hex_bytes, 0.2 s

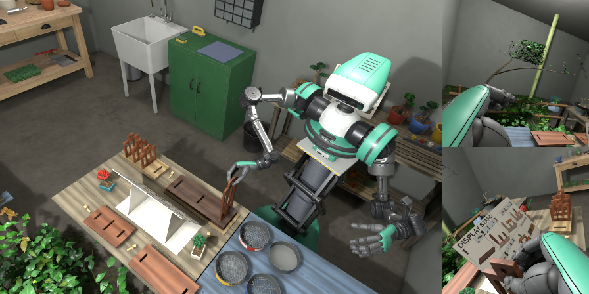R 140 999 810, -46 57 -68, -85 -7 52, 4, tips 17 40 125, 22 59 123, 4 58 126, -12 69 122, -28 71 109. L 542 866 500, -85 46 27, 45 36 82, 96, tips 15 12 123, 21 -106 124, 4 -106 125, -13 -107 122, -28 -104 102. Base. Camera 2112, 6 69 72, 100 -9 0

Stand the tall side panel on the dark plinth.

7AB7FF838800800800FFF800800800800800800800800800800800800800800800800800800800800800000800800800800800800800800800800800800800800800800800800
